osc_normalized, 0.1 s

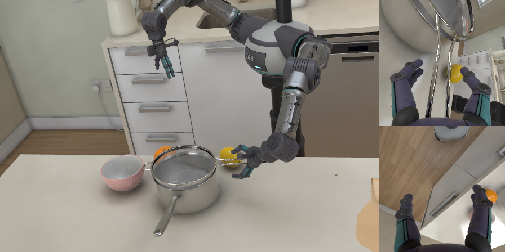R 386 -146 218, 0 0 -100, 0 100 0, 83, tips 0 -50 96, 8 49 97, -8 49 97. L 429 298 89, 32 -78 -54, -41 -63 66, 55, tips 0 34 97, 8 -33 97, -8 -33 97. Camera 990 1201 851, -38 -78 -50, -84 51 -15

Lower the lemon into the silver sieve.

[0.000, 0.000, 0.000, 0.000, 0.000, 0.000, -1.00, 0.000, 0.000, 0.000, 0.000, 0.000, 0.000, 0.000, 0.000, 0.000, 0.012, 0.014, 0.016, 0.129, -0.095, 0.005, -0.77, 0.000, 0.019, 0.000, 0.000, -0.018, 0.000, 0.000, -0.018, 0.000]
